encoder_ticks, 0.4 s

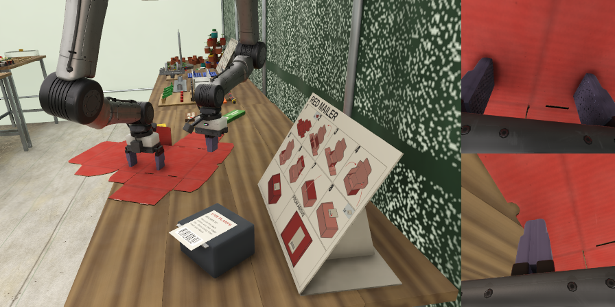R joints 11 26 -102 107 5 -80 2, 49 -57 856, 0 1 -100, 99 14 1, 0. L joints 4 25 -67 94 14 -73 -7, 213 94 815, 0 0 -100, -95 -32 0, 94. Torso joints 603. Base. Camera -653 741 1277, 57 -72 -39, -80 -60 -4
2175,2341,883,3269,2109,1141,2075,0,2091,2327,1288,3120,2202,1215,1971,94,603,0,0,2048

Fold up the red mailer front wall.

2129,2247,821,3149,2067,1165,2024,0,2090,2322,1286,3097,2200,1233,1969,94,602,0,0,2048
